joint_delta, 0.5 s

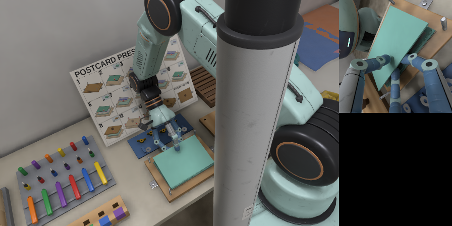R joints -19 57 95 8 69 7, 309 151 838, -71 -8 -70, 70 7 -71, 22, tips 0 -19 146, 16 9 146, -17 9 146. Torso joints 319. Base. Camera -150 318 1559, 63 -22 -75, -42 -90 -8

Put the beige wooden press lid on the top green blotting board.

R501496488496498502499t500500500i501500500m500500500 B500500500
